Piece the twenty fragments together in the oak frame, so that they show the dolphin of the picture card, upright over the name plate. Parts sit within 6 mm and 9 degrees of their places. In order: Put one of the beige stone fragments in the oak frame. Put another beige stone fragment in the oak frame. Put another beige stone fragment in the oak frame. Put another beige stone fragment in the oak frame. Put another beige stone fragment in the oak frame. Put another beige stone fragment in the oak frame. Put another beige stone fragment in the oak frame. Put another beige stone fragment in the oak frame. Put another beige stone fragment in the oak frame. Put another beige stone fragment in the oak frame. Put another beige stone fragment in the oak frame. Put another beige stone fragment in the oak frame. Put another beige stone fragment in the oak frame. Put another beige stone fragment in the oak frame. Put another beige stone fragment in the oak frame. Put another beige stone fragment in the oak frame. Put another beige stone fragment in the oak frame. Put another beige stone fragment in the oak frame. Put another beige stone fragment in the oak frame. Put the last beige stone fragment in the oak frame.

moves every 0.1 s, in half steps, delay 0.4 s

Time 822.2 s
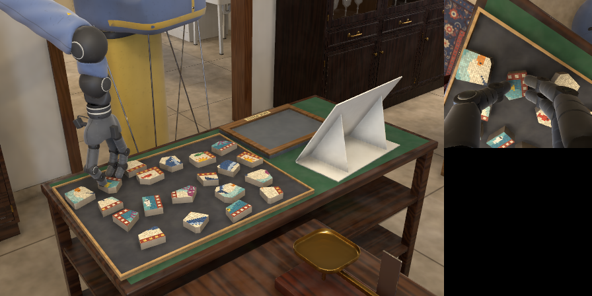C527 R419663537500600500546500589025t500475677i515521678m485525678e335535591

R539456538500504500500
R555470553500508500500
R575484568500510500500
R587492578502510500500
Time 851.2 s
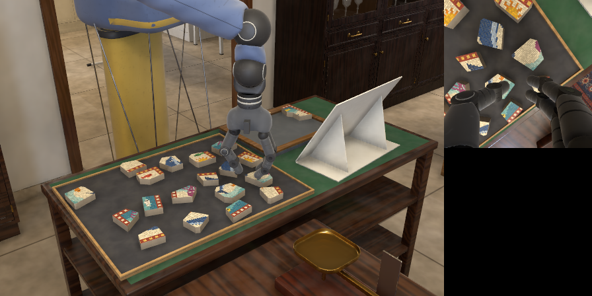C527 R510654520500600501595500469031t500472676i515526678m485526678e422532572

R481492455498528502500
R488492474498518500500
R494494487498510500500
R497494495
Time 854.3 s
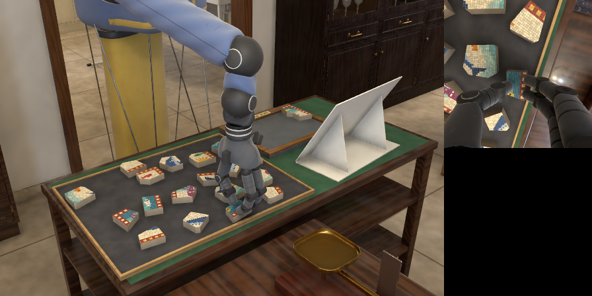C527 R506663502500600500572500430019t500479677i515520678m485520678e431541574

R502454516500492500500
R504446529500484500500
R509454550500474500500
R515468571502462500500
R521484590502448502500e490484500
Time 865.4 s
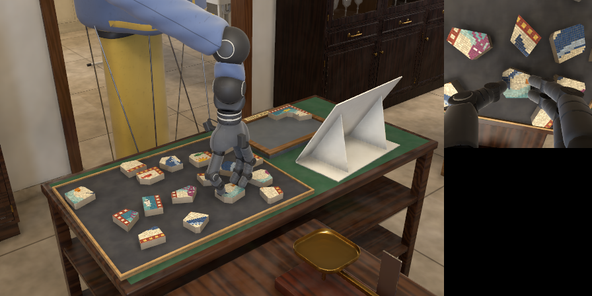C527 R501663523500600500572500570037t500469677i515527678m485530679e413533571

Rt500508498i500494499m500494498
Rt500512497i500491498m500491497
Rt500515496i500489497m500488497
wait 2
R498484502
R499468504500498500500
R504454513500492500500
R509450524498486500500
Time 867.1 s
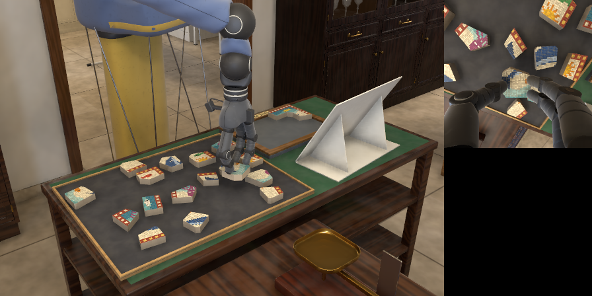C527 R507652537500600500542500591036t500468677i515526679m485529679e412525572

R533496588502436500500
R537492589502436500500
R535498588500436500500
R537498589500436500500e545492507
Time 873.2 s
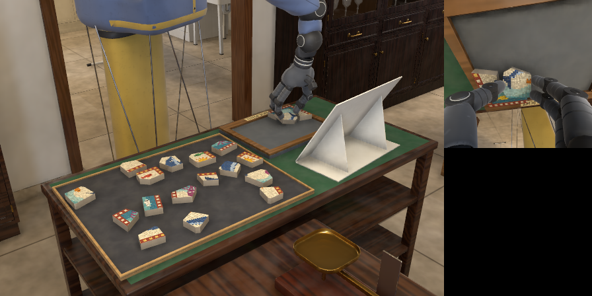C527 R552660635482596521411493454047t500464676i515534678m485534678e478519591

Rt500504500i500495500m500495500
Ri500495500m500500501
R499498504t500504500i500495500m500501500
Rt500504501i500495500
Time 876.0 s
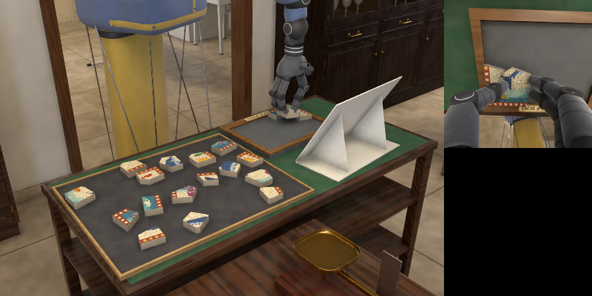C527 R553656637499600500419499441036t500471677i515528678m485532678e475512591

hold
R501500506
R501502504
R499506504
R500506502
R500506502
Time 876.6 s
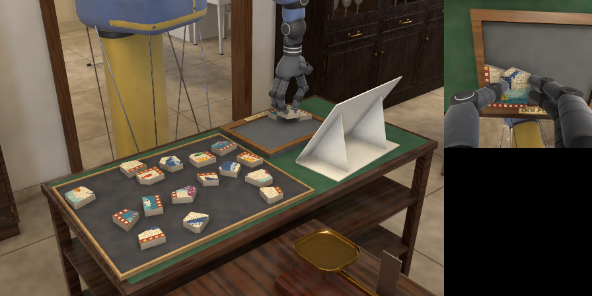C527 R554657637499600500419499441036t500471677i515528678m485532678e476512591

R500506502
R497506504
R499506504
R499506504
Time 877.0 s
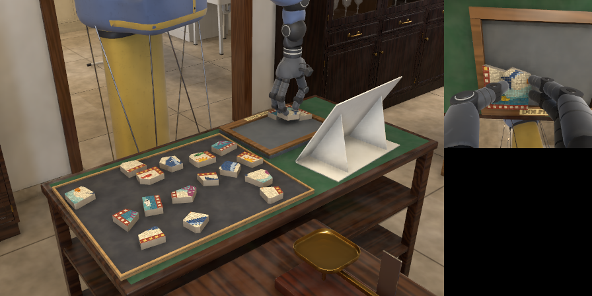C527 R554658637499600500419499441036t500471677i515528678m485532678e476514591

R499504504
R499502504
hold
R499498504t500512496i500491497
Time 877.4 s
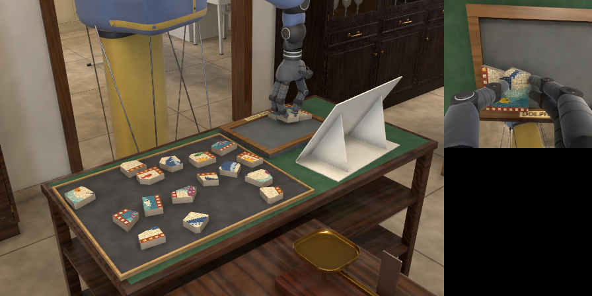C527 R554661637499600500419499441036t500471677i515528678m485532678e477515591

Rt500508498i500494498m500495499
Rt500500499i500500499m500499500
Rt500495500i500504500m500501500
Rt500494500i500505500m500502500
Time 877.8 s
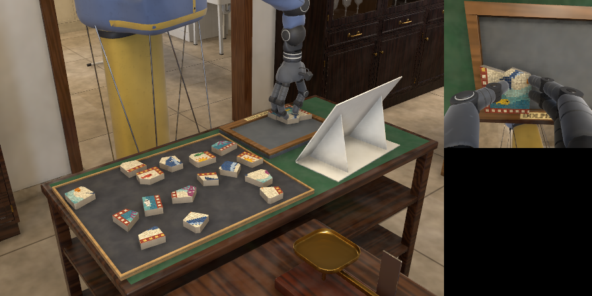C527 R554662638499600500419499441036t500471677i515528678m485532678e477516591

hold
Rm500501500
hold
hold
hold
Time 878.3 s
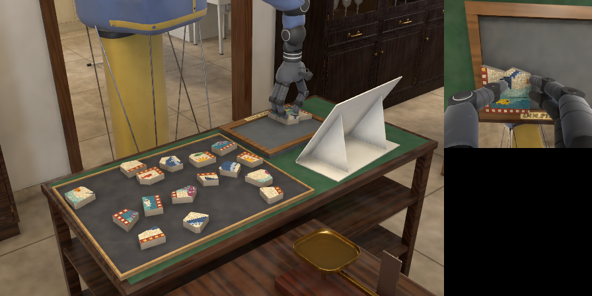C527 R554662638499600500419499441043t500466676i515532678m485533678e477516591

R500488502t500498500i500502500m500502500
R496476499e492484497
R487468492e481478491
R476468484t500498500i500502500m500502500e470480485
R460474470t500499500e455488477
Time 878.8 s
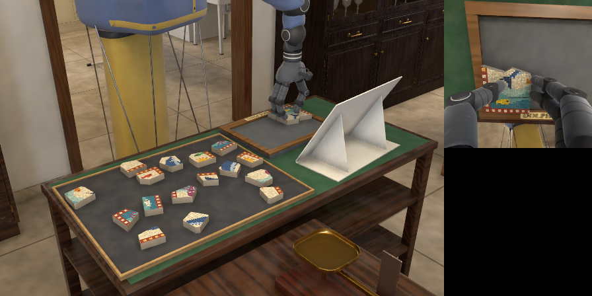C527 R554661638499600500419499441046t500465676i515534678m485534678e477515591

R442480455e432486465
R423488438e413490458
R408496427e396496454
R405496423e391502457
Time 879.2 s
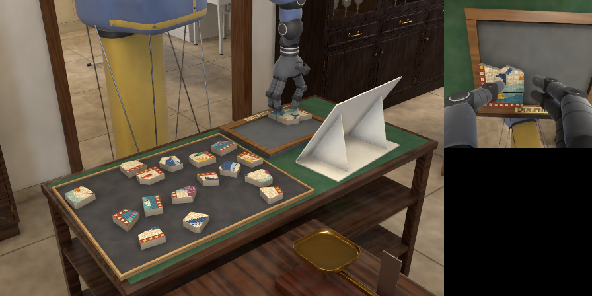C527 R548655634500600500419499441051t500463676i515536678m485536678e470511588

R403496422e385500460
R403498422e384502466
R403498420500502502500e383504472
R405496423e386506478
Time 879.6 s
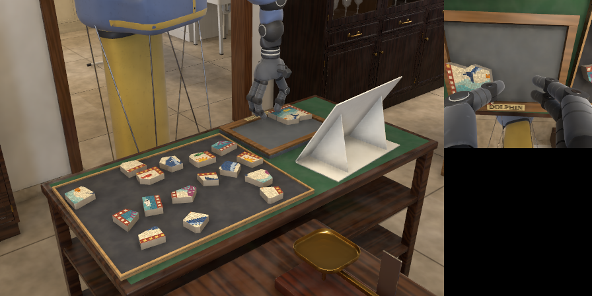C527 R530654619500600500419500441051t500463676i515536678m485536678e448509579

R403496422e383504484
R405496423e382510488
R405496423
R414496430e381542496
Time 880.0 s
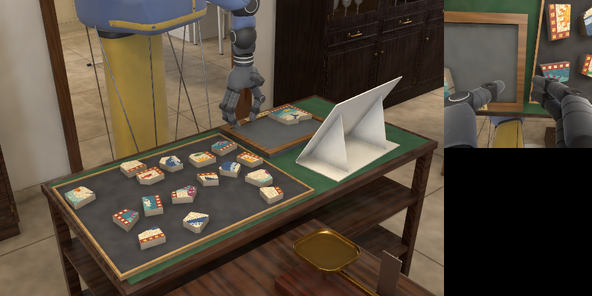C527 R508654601500600500419500442051t500463676i515536678m485536678e421509574

R426496442e387564499
R442494455e409558502
R457492465e435542504
R473494480e465522503
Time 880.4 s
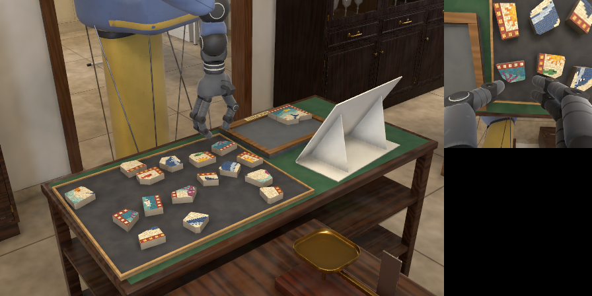C527 R487654585500600500419500442051t500463676i515536678m485536678e394513573

R483496489
hold
R498498502
hold
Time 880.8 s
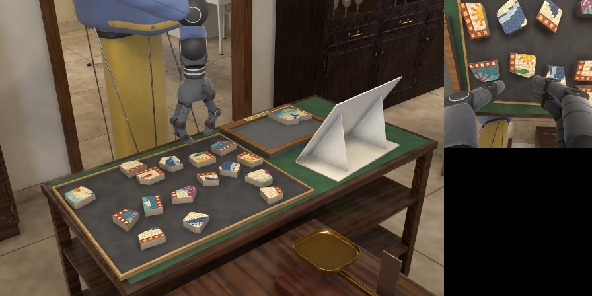C527 R476653577500600500419500442051t500463676i515536678m485536678e379522574

hold
R507504497i500499500e504512499
R512512488t500503499i500497499m500497499
R517520478500502500500t500502500i500498500m500498500
R522520475t500504499i500497499m500497499
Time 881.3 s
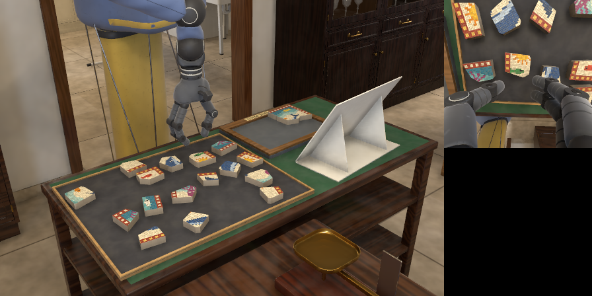C527 R475653576499600500419499442051t500463676i515536678m485536678e378522574

R519524479t500499500i500500501m500501500
R515522484t500499500m500500501
R507520493t500499501i500501500e502526498
R502514500e494530499
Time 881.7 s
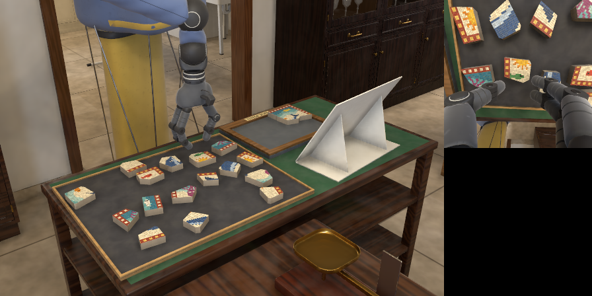C527 R478657572499600500418500443047t500465676i515534678m485535678e382525573

R498510502e496520499
R500504502e500504498
Re502500498
hold
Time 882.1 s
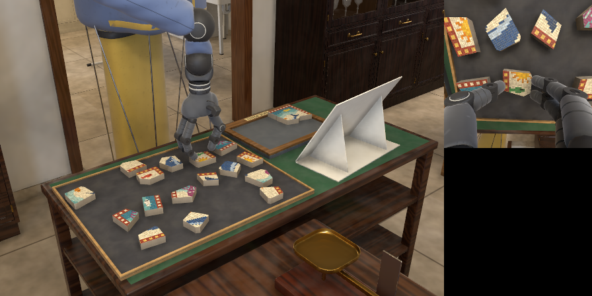C527 R481662569499600500418500443048t500464676i515534678m485535678e385529573

hold
Rt500504500i500496500m500495500
Rt500505500m500494500
Rt500505500i500496500
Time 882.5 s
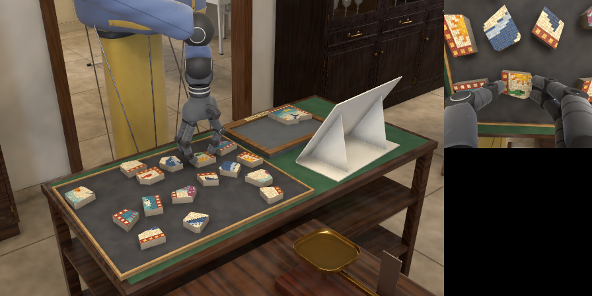C527 R481663569499600500418500443047t500464677i515535678m485534678e385529573

Rt500505500i500496500m500494499
Rt500505500i500496500m500494499
Rt500502500i500501500m500499499
Rt500505498i500497499m500495498
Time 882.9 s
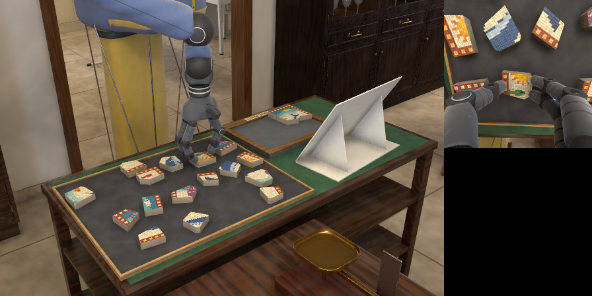C527 R481663569500600500418500443041t500468677i515531678m485531679e385529573

Rt500509497i500494498m500492498
Rt500512496i500490498m500489497
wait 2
R499484504
R503468505
R513454510
R523450520
R541458535
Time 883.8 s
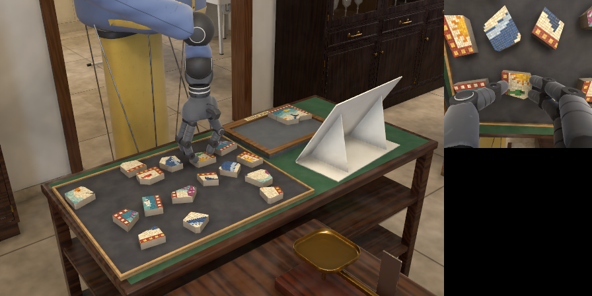C527 R481663569499600500418499443038t500470677i515531678m485531678e385528573

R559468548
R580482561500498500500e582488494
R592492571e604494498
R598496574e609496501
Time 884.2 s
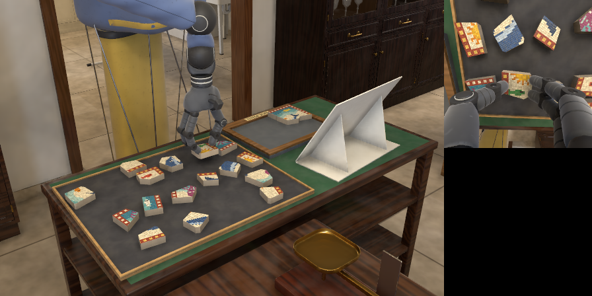C527 R485655571500600500418500443038t500470677i515531678m485531678e387526573

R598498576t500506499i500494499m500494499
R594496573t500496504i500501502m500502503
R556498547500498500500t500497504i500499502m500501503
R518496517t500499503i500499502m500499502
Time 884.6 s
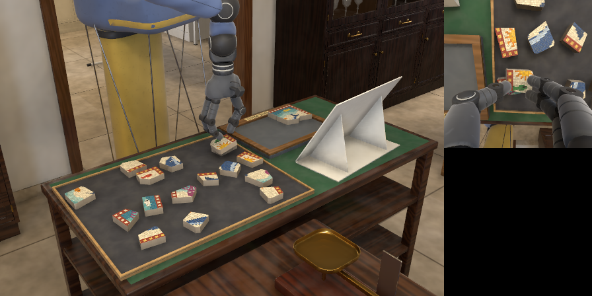C527 R503652584499600500418499442019t500480673i515523676m485522676e408524571

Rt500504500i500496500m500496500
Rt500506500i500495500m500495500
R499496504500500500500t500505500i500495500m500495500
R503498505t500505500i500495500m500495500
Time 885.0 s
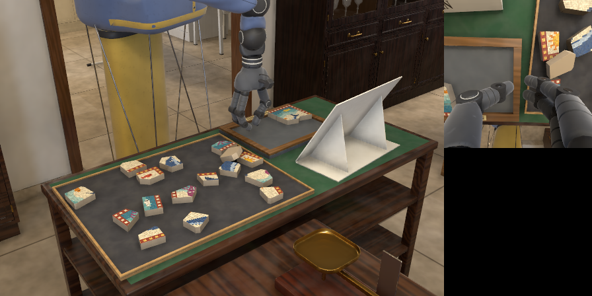C527 R519652595499600500419499442020t500479677i515521678m485521678e423524572

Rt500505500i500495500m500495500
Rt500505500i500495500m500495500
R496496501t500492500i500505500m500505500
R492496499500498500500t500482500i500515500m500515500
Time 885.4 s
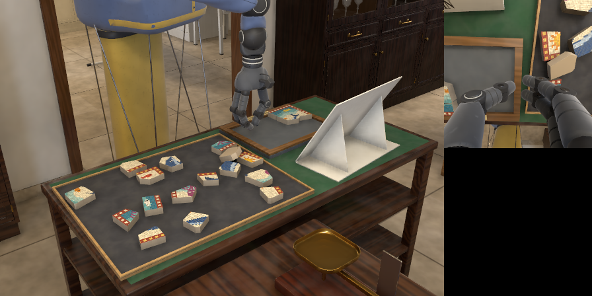C527 R519652595499600500419499441008t500485677i515516678m485516678e424524572

R491496495500496500500t500476500i500522500m500522500
R485496490500492500500t500473500i500524500m500527500
R480496485500490500500t500475500i500525500m500526500
R475498480498488500500
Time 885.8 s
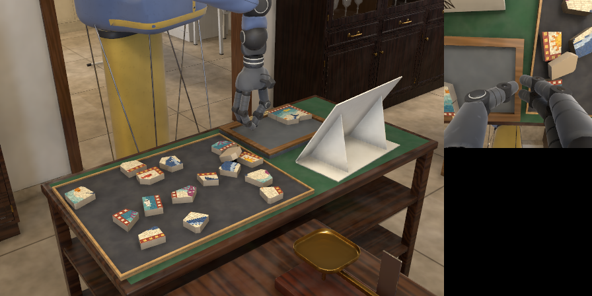C527 R519652595499600500419499441007t500485677i515515678m485514678e423524572

R471498477498488500500
R471496477500486500500
R471496477500486500500
R473498478500486500500
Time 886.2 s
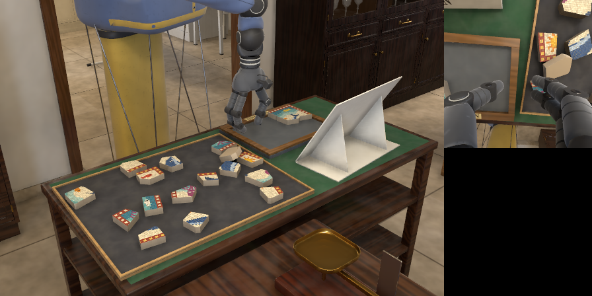C527 R515652592499600500423499436068t500453677i515543678m485544678e418524572

R473498478500486500500
R471496477500488500500
R471496477500488502500e472496498
R471496477500486502500e474494500
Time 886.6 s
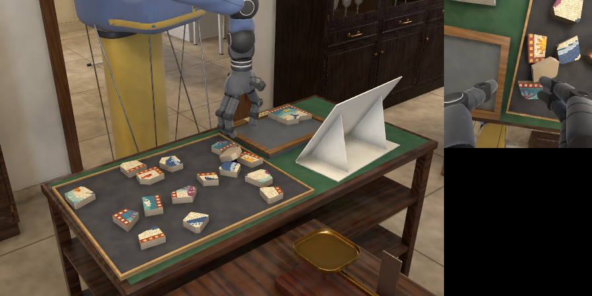C527 R509652587500600500430499429078t500449677i515549678m485550678e411524571

R473496478498486500500e472498500
R474494482498488500500e470500499
R478490483500490500500e478496501
R481494489500492502500
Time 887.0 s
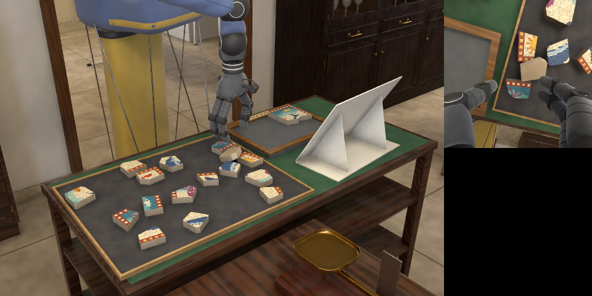C527 R503651581499600500438499422078t500449677i515549678m485550678e404523571

R487492492500494500500
R493492495
hold
hold
